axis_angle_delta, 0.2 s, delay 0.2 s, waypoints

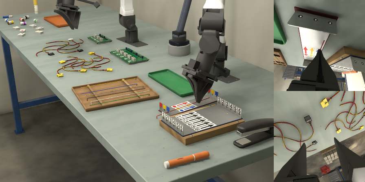R 353 -320 941, 32 19 -93, 20 95 26, 75. L 306 482 843, 48 -1 -88, 2 100 0, 1. Camera 1158 1429 1406, -50 -78 -38, -83 55 -3

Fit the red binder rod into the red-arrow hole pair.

left position: 3.5 -0.1 0.0; rotation: -0.04 1.00 -0.03 1.5; gripper: 0.0
